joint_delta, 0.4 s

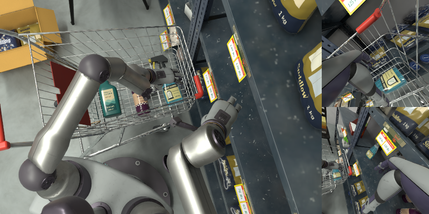R joints -38 -11 124 -50 61 66, 365 -219 1127, 0 0 -100, 98 -20 0, 106, tips 16 -12 136, 28 115 137, 6 116 138, -18 116 134. L joints -12 70 100 -19 -21 -21, 575 -1 628, 8 -7 -99, -67 73 -11, 106, tips 17 12 136, 28 -115 137, 6 -116 138, -18 -116 134. Camera 106 -163 2052, 25 10 -96, 41 -91 1

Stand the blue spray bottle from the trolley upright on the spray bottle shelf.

L516569442488488497500t500500500m500500500
